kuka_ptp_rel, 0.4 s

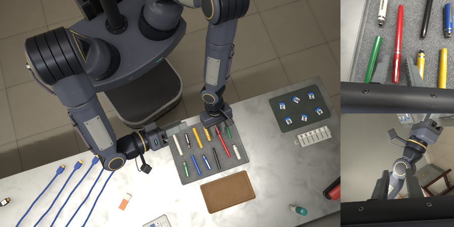R joints -27 37 -45 111 84 82 153, 460 -53 244, 17 95 -26, -47 -15 -87, 27. L joints -23 53 -16 108 40 -10 138, 543 82 21, 52 -11 -85, -21 -98 0, 27. Torso joints 494. Base. Camera 538 -151 1011, -16 12 -98, 58 81 0

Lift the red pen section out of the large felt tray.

R: PTP_REL {A1 0.14, A2 0.09, A3 0.05, A4 -0.08, A5 -0.10, A6 0.17, A7 0.21}
L: PTP_REL {A1 -0.14, A2 -0.03, A3 -0.09, A4 0.07, A5 0.10, A6 0.03, A7 -0.01}
L: GRIP(0.0)
